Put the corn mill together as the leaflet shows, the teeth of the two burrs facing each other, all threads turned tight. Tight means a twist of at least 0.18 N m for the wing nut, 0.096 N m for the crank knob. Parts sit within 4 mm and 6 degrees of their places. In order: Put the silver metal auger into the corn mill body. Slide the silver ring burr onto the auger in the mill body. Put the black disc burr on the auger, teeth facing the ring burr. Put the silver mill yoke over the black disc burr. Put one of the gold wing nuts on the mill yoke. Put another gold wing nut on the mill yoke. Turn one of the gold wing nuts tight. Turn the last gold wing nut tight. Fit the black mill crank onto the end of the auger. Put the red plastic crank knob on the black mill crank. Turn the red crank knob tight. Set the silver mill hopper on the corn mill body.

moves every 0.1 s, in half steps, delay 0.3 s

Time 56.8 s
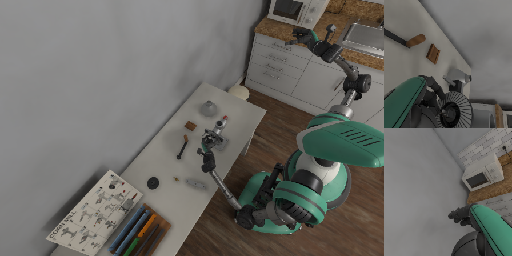C559 R610658469418526552554502584096t515488623i521606624m504606625r487607622l472604602e698705427 L509767390558500581566443452037t515489612i515418613m506457574r490459566l479461560e548782277

hold
hold
hold
L503498500500502500500t500499499i500501499
L494498485t501495494i501505494
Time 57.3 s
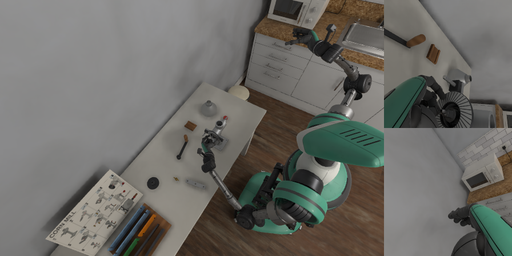C559 R611658470418526552554502584096t515488623i521606624m504606625r487607622l472604602e698705427 L509767390558500581566442452037t515489612i515417613m506457574r490459566l479461560e548782277

L479498467
L462500444t501496496i501504496
L456500435t500496500i500504499l500500499
L468500452t501489498i502512497m500500497r500500497l500500498
L487500480t500500499i500501500m500500501r500501500l500501500
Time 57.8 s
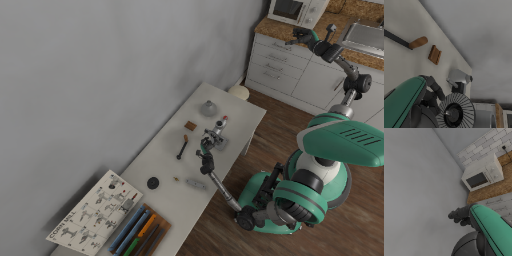C559 R611658470418526552554502584096t515488623i521606624m504606625r487607622l472604602e698705427 L506766386559500581566443452030t516484607i516422608m506457574r490459566l479461560e548781276

Li499497500m500500501r500500501l500500501
hold
hold
B503503500
B510513497
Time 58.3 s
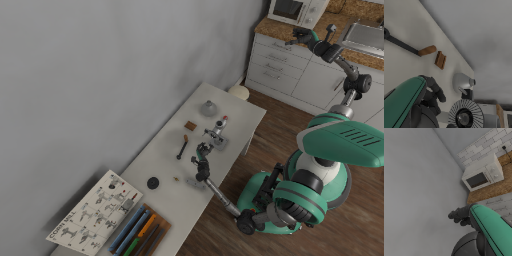C559 R611658470418526552554502584096t515488623i521606624m504606625r487607622l472604602e698705427 L501767378559500581566443452026t516482606i516425607m506457574r490460566l478461560e547780271

B520527493
B528538489
L485506494500500497500 B532542489
B530540489
B523532492
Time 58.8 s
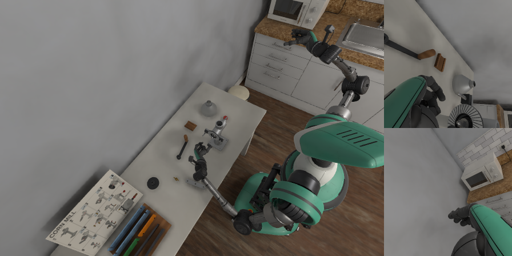C559 R609659469419525552555503584096t515488623i521606624m504606625r487607622l472604602e693705424 L498766379560500580566443451027t516483606i516424607m506457574r490460566l478461560e541780270

B513518495
hold
hold
hold
hold
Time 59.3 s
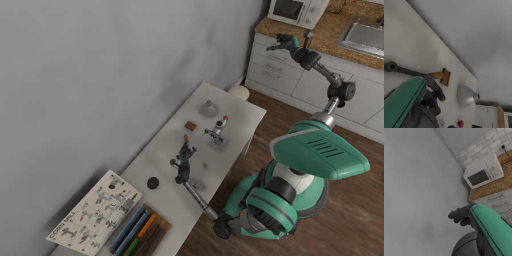C559 R588658462421526555557502582096t515488623i521606624m504606625r487607622l472604602e675704416 L475767375562499578563442449028t516483606i516424607m506457574r490460566l478461560e518780267

hold
hold
hold
hold
hold
